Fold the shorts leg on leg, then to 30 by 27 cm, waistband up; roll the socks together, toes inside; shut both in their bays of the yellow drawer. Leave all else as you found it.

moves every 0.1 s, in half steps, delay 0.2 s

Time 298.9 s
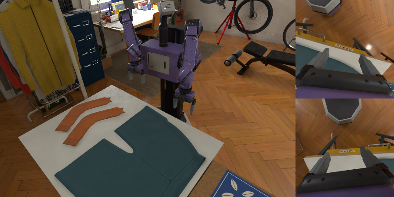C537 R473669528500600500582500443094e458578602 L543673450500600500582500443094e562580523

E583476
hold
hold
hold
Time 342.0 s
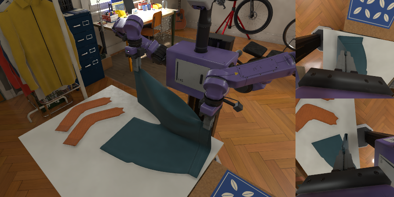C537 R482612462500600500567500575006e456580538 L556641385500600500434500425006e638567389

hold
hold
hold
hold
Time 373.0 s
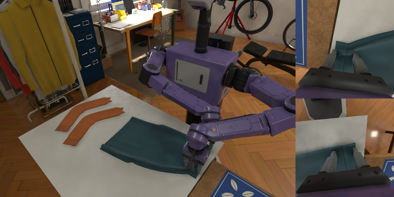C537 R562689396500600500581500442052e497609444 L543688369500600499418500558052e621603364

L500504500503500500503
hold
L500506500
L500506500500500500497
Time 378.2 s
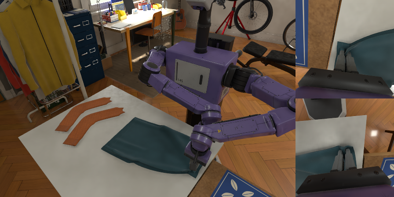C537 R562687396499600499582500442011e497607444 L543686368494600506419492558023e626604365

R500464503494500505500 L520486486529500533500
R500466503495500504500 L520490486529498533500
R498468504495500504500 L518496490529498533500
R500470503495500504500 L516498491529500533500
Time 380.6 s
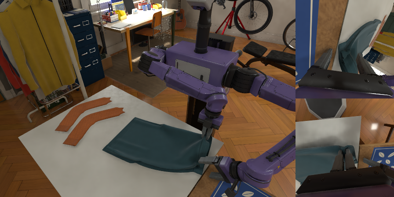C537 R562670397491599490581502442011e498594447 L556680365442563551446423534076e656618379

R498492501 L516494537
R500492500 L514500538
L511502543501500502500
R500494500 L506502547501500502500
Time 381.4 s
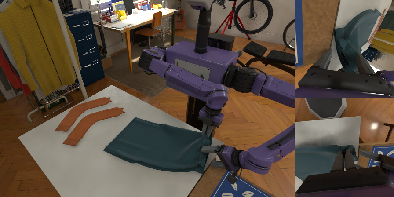C537 R561667398490599489581502442011e498592448 L559679378440561553448421532076e663620387

L497504521
hold
hold
hold
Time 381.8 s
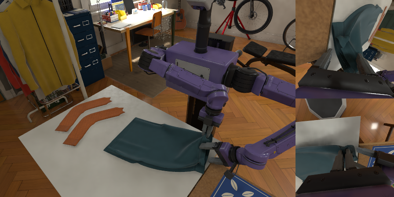C537 R561667398490599489581502442011e498592448 L559680382440560553448421532076e664620387

L500502506
L499502511
L499502517
L497502518
R501498502 L493502519
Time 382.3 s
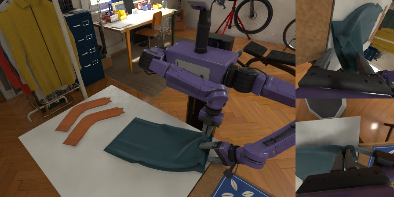C537 R561667397490599489581502442011e498592448 L559680383440560553448421532076e664620388

L488502520502502499500
R501498502502500499500 L481502524
L477502525
L474502522501500502500
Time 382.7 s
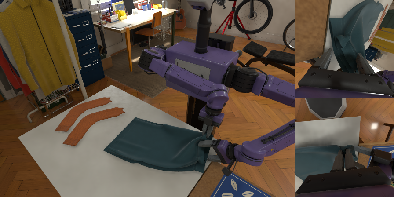C537 R562667398490599489581502442011e498592448 L558680386441561553448421532076e664620388

R497500500 L476502518501500502490
L479502510
R497502500 L484504503
R497504500 L482504494
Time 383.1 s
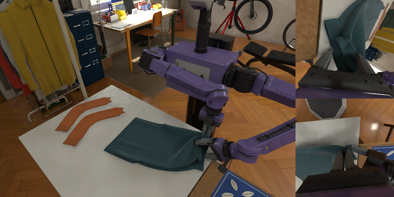C537 R562667398491599490581502442011e498592448 L555680389441561553448421532076e662620386

R498506501 L480506486
R500510500 L479506478501500502490
R501510502 L482506473500500500490
R501512502 L484504475498500501495
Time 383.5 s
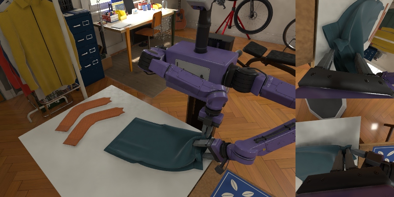C537 R561668398491599490581502442010e498593448 L552681387441560554448421532056e659619383

R501510502502500499500 L486504475
R500512500 L488504476
R500512500503500497500 L488506476
R500512500503500497500e495516497 L489506478
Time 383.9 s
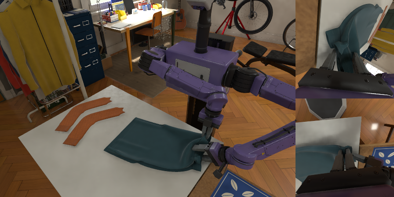C537 R561670398491599491581502442010e498594447 L549682383441560554448420532051e656618380

R500512500 L490506479
R500510500 L493504482
R500508500500500497500 L495502485
L497502490
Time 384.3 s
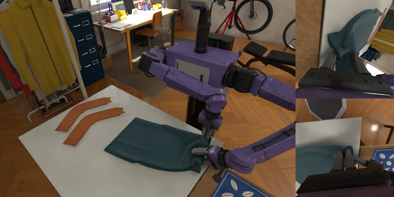C537 R561672398492599492581502442010e498596447 L548683380441560554448420532051e654618378

R497502500502500499500
hold
hold
R500500500
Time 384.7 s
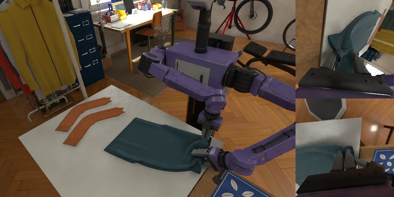C537 R561672398493599492581501442010e497596447 L548683379441560554448420532051e653618377

hold
L499502498500500500490
L497502500
L496504501500500500489
L495504504
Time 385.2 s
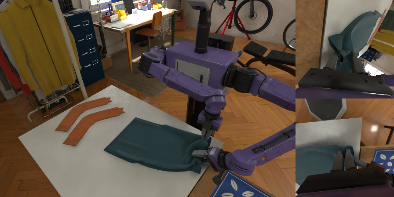C537 R561672398493599493581501442010e497596447 L548683379441560554448420532041e653618377

L495504507500500500490
L494506508
L492506506500500500490
L492506506500500500490
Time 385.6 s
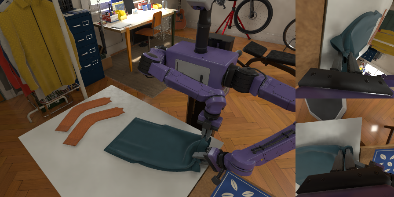C537 R561672398493599493581501442010e497596447 L547684379441560554448420532020e652618376

L494506505500500500503
hold
hold
hold
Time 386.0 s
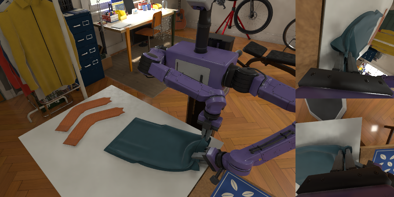C537 R561672398493599493581501442010e497596447 L546684380441560554448420532013e651618376

L500500500500500500493
L500500500500500500493
hold
hold
hold
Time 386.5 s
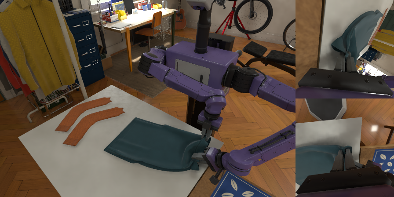C537 R561672398493599493581501442010e497596447 L546685380441560554448420532008e651618376

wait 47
R495496504 L497488500499498498500
R488490508 L496478498496498495500
R480482514498498501500 L493462498494498492500
R473476518 L492450497492498491500
R470474523498496501500 L487442498491498489500
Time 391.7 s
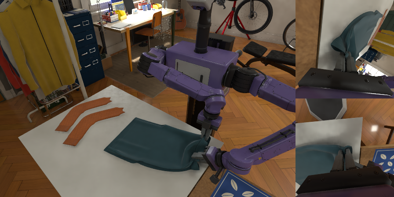C537 R560671398493599492581501442010e496595447 L546682380441562552447422532008e652617376

R467472523e462482520 L485436497491498487500
R465470524e460482521 L480434498490498485500
R464468523498498501500e461482523 L477436501490498485500
R465468524498496501500e464480523 L476438502490498485500
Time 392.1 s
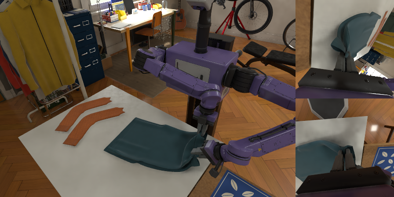C537 R555667402493599491582501443010e490592450 L544673379445568549441427536008e652615376

R465470524e465480524 L477440504490498485500
R465470524501496502500e465480524 L475442505489498483500
R465470524501496502500e468482524 L472442508487496485500e467474480
R467470523503496500500 L465444511486496483500e461470478
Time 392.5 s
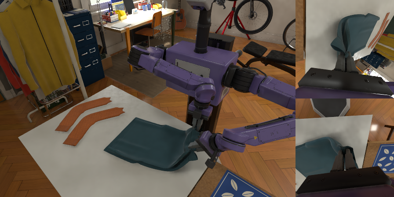C537 R550662405492599490583501445011e484589454 L540663380451575544435435539008e648611374

R469470522503496500500 L462446514486496483500
R469472522503496500500 L457448518487496482500
R469472522503496500500 L455448518487496482500
R468474524503496500500 L453450519487496482500
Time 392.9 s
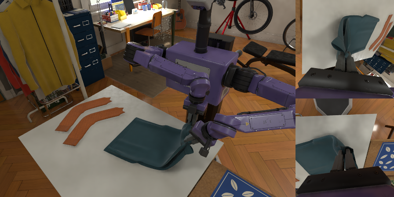C537 R544657408492599490584501446011e479586458 L534655382457582537429444542008e641606370

R468472524503496500500 L452450520486496483500
R467474526503494500500e469492529 L452452520484496482500
R467474526e465496530 L452454520484496482500
R462476527 L450456519483496480500
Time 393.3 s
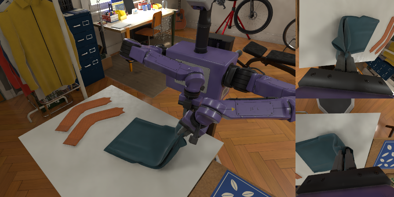C537 R539652411492599489585501448011e475583463 L527648386465589531423454544008e630597368

R461478528504496499500 L450456519482496479500
R461478528504496499500 L449456520482496479500
R461480531504494499500 L449458520482496479500
R462480530e469498537 L449460520480496480500
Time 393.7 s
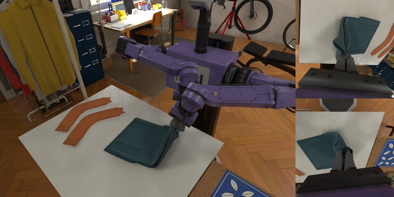C537 R533649414492599489586501449011e471582467 L521643389474594523418466546008e620589368

R464484528506496500500e470500533 L452464518482496482500
R470486526506496500500 L458468515484498485500
R477492522 L467474510487498488500
R487496516 L478482505
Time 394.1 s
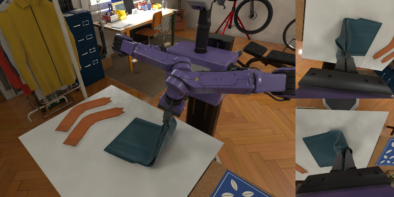C537 R526644418491599489587502451011e464581475 L513637394486598513414482547008e603578373

hold
hold
hold
hold
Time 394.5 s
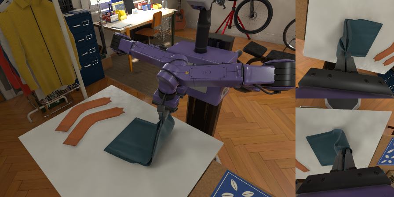C537 R524643419491599489587502451011e463581477 L511635395490599509413487547008e599575375

hold
R496502511503498495500 L488496495497500500500
R489500515 L482500497496500498500
R481500521501496492500 L472506501495498497500
R474502525501496492500 L463512506493498495500e454502511
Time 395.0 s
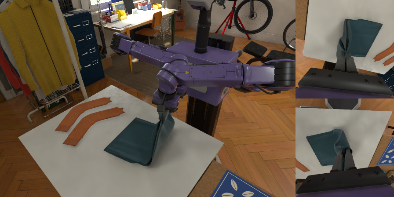C537 R524643419491599489587502451011e463581477 L511635395490599509413487547008e598575375

R468506527499496490500 L458518509493498495500
R465510530499498490500e458532546 L455524512492498497500
R465514530498498491500e458536546 L454528513493498498500
R464518528498498491500 L455532515493498498500
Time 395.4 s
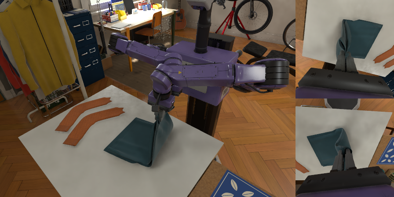C537 R519643422496599487588498453011e456584485 L505638397493600506412491547008e590575377

R464524528498496491500 L455534515493498498500
R465530527498496491500 L456538516495498497500
R467538526496496493500 L458540515495498497500
R468544524496498493500 L458544515493498498500
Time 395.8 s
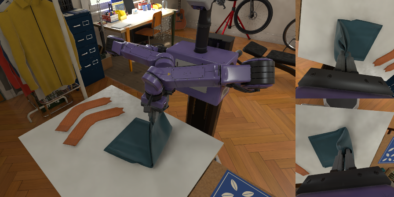C537 R513645426499599485588493453011e452588491 L499642400495600504412494547008e583575379

R470552523496498493500e472552547 L460546515493498498500
R473558523496498493500e474558546 L460548515493498498500
R474562522496496493500 L462548514493498498500
R477564519498498491500 L466548513493498498500
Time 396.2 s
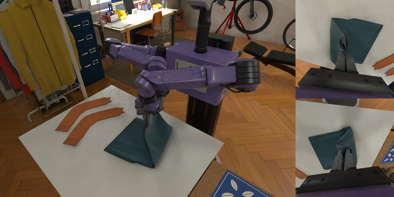C537 R507652429503598481588488455011e446597500 L493650403498600501411498546008e573578384

R483560517499498493500 L474542509
R490552513500498494500 L478534505496498498500
R497536508 L486522502
hold
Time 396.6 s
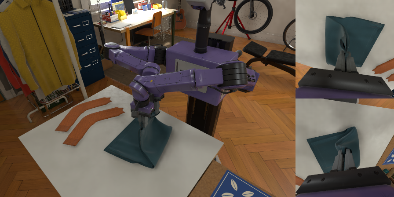C537 R503661432507597479588484456011e443605506 L488657406500600498411501545008e566581387

R502510506502498499500
R505506506
hold
hold
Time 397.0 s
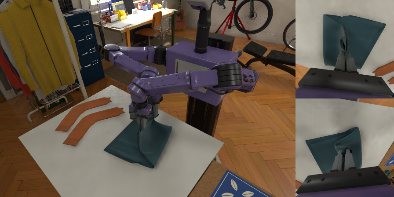C537 R502664432507597478588483456011e443606507 L487659407501600498410502545008e565582387

Le502508493
Le503528479
Le504552465
Le505572456
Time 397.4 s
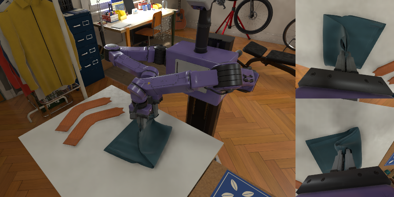C537 R502664432507597478588483456011e443606508 L487659407501600498410502545008e565583386

Le502584456
Le499592462
R504504505 L496500493e498588470
R500510506502498496500 L493506495e493564485
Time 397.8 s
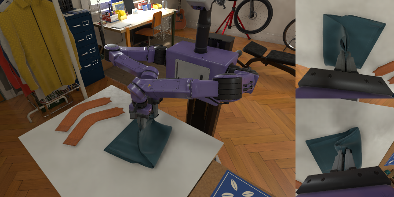C537 R502664432507597478588483456011e443606508 L487659407501600498411501545008e565595380

R492514506499498496500 L489512499496498501500e490538498
R485522510498498494500 L483520504
R479528513495496494500 L477526510494498500500
R475532514494496492500 L472532513496498498500
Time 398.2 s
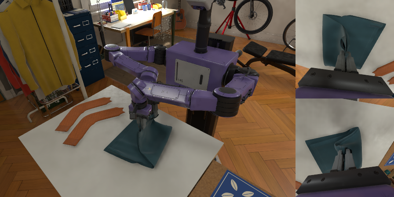C537 R501665432508597477588483456011e443607509 L486660407500600498410501545008e564602378

R472534513492496491500 L469536516496498498500
R470534515492498491500 L469536519496498498500
R470534515491498492500 L469538519496498498500
R472532516491500492500 L469538519497498497500
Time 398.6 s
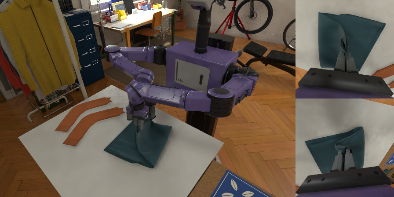C537 R497670434512596473588477459011e442612519 L482665410501600495410503543008e558605383

R472532516492500491500 L469538519497500497500
R472530516492500491500 L467536520497500497500
R472528513492498491500 L467536520496500498500e464530538
R473528515492498491500 L466536519496498498500
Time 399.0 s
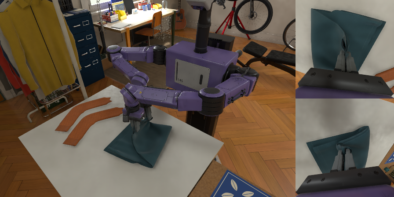C537 R493674436516594469587472460011e443615526 L477670412503600494410505542008e554607387

R473528515492498491500 L467536517496498498500
R473528515494500492500 L466536516
R476526515492500494500 L466534516496500498500e470534544
R478524514492500494500 L467534517
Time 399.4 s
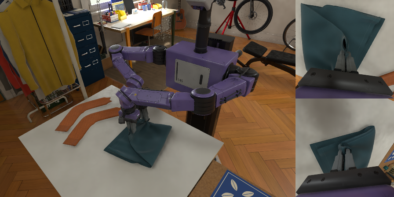C537 R489679438521591465586466462011e445618534 L472676415505600492410508542008e549612393

R479520513492500494500 L470530515496500498500
R483518511495498494500 L474526512
R488514510496498495500 L480520507497498500500
L487512503
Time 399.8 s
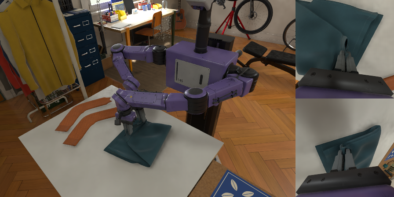C537 R485682440524589461584461463011e447619541 L467682418506599491410510542008e544617400

hold
hold
R501504502502500499500 L496500498
hold
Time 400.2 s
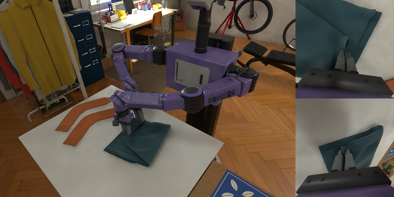C537 R483684441526588459584458465011e448619543 L465684419507599490409511541008e542619405

hold
hold
R509496498 L505492496
R518488493 L512482492501500502500
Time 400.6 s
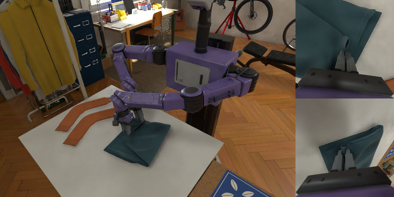C537 R483684441526587459583458464011e448619544 L465684419507599490409511541008e542619405

R530478485500500497500 L522470486503502503500
R538470480499500496500 L533460480
R546462474e488504468 L541450478504502505500
R552456471496500495500e487500464 L547444475504502505500e544468431
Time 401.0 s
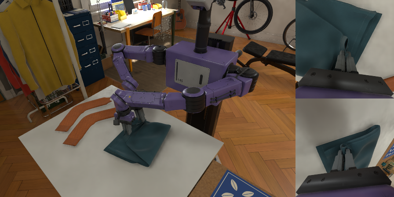C537 R485682440527587459583458464011e447619542 L467681418506599490410510542008e543617402

R553454470496500495500 L550442476504502505500
R553452470496502495500 L552442474
R553452470498502494500 L553442473504502502500
R553452470498502494500 L553442473504502502500
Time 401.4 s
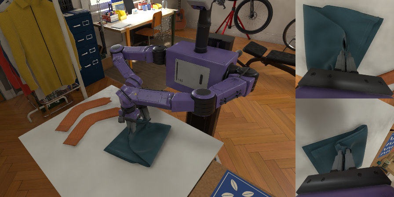C537 R492676436528586458582455464010e446619537 L474673415504600492410507543008e549612392

R553452470496502495500 L553442473505502503500
R552452471496502495500 L554442474505502503500e555472453
R552452471496502495500 L554442474505502503500
R550454473 L556442473504502502500
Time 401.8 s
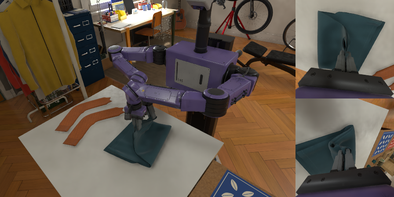C537 R501667430530584456580452464010e443616527 L483664410501600495410504544008e560605381

R550454473499500496500 L555442472504502502500
R550454473499500496500e498482439 L555444472504502502500
R550452473499502496500e499482440 L555444472504502502500
R549452474 L556444473505502503500
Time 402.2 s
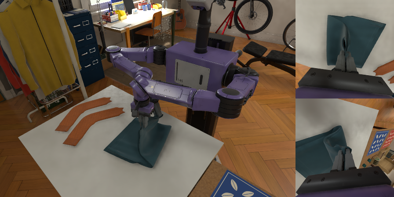C537 R509660426532583455579450464010e442613518 L491655406500600497411501545008e569601375

R549452474497502497500 L556446473505502503500
R549454474 L556446473505502503500e562486474
R549454474497502497500 L558446472504502502500
R549454474 L556446470504504502500
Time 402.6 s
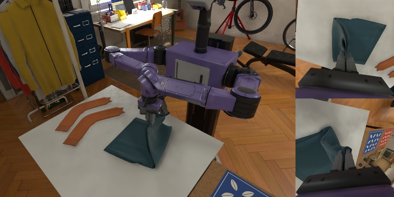C537 R516653422532583454578449463010e442610511 L498648402498600500411498546008e576598372

R546454477500502497500 L555448472504504502500
R543458479e514474449 L552452474504502502500
R537464482500500497500e513480457 L543460479504502502500
R530472485 L535468483
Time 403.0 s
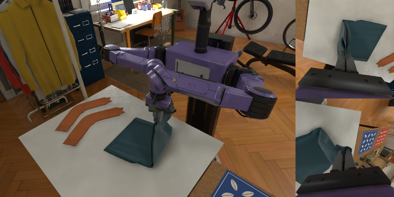C537 R523646418533582453577448463010e444605502 L506640398497600502412496547008e585596368

R519482492 L522478489
R510490497499500498500
hold
hold
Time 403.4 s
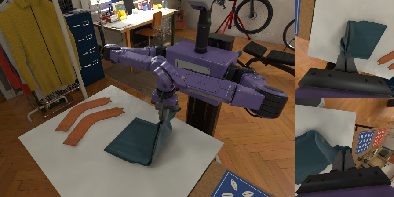C537 R528642416533582453576447463010e446602497 L512635395496600503412495548008e592594367

R500500500
hold
R500502500 L500500500
R496508501 L494504505
R491518502500502500500 L486510512
R484528506 L477520517
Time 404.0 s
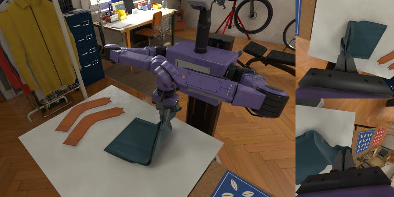C537 R528642416534581453576447463010e446602496 L512635395496600503412495548008e593594367

R477536510497502500500 L469528522
R469542513497500500500 L463534524497500500500e457516508
R467544517497498500500 L458538525496498498500e449516512
R463544521499498498500 L457542526496498498500e446518514
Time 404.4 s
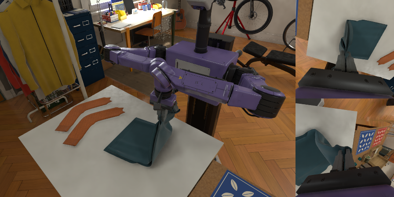C537 R525646417533581452576447462010e444605500 L508638397496600503412495548008e588595368

R461544523499498498500 L455542525496498498500e448516516
R457542524497498500500 L455544525496498498500e445518518
R458542525497498500500 L455544525496498498500
R457540526497498500500 L457546524496498498500
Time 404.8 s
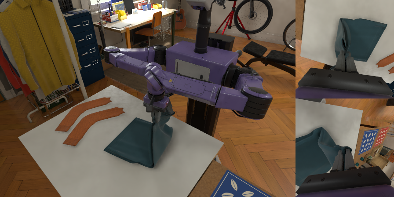C537 R520653420534580451576445464010e442610508 L502645401498600501412498547008e580597370

R457540526 L457546524496498498500
R457538526499498498500 L456546522496498498500
R457538526499498498500 L456546522496498498500
R455538525497498500500e508526564 L456546522496498498500
